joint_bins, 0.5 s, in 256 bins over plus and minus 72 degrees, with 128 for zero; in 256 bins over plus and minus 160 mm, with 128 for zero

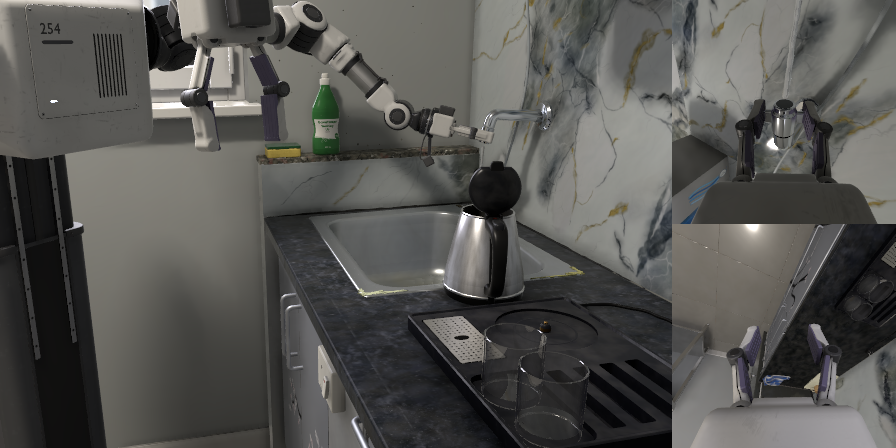R joints 136 1 75 -1 -55 19, 670 -258 389, 11 -1 -99, 33 94 3, 61. L joints 132 79 77 -65 31 6, 562 781 250, 93 30 -22, -33 94 -11, 47. Torso joints 790. Camera 1056 -724 470, -50 82 -27, 85 52 -1

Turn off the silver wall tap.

129 128 129 128 128 128 162 123 115 143 206 150 72 91 128
